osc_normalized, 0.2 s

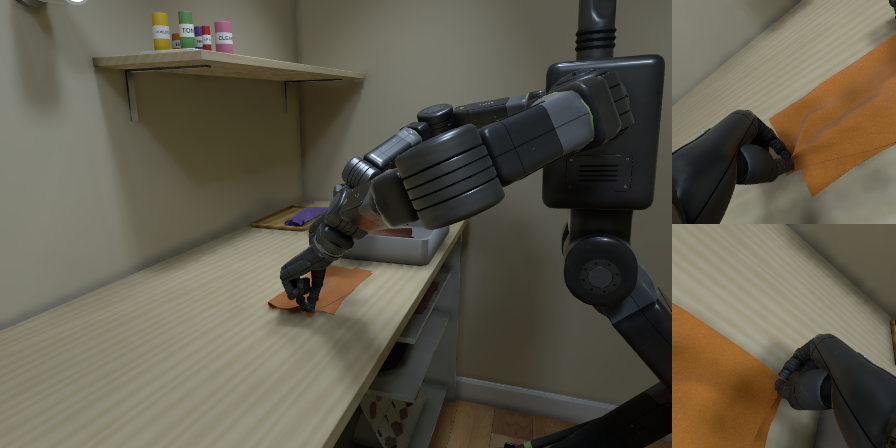R 543 13 822, -14 6 -99, 99 1 -14, 0, tips 16 49 122, 16 63 124, 7 45 62, -10 43 56, -22 42 51. L 472 268 818, -1 -9 -100, -100 1 1, 0, tips 15 -45 125, 16 -58 126, 7 -45 63, -10 -41 57, -22 -42 51. Base. Camera 77 1053 1191, 38 -89 -24, -92 -39 -2

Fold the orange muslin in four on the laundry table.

[0.000, 0.000, 0.000, 0.000, 0.000, 0.000, 0.99, 0.000, 0.000, 0.000, 0.000, 0.000, 0.000, 0.000, 0.000, 0.000, 0.000, 0.000, 0.000, 0.000, 0.000, 0.000, -0.021, -0.002, 0.050, 0.000, 0.000, 0.000, 0.99, 0.000, 0.000, 0.000, 0.000, 0.000, 0.000, 0.000, 0.000, 0.000, 0.002, -0.011, -0.005, 0.000, 0.000, 0.000, 0.000, 0.000, 0.000]
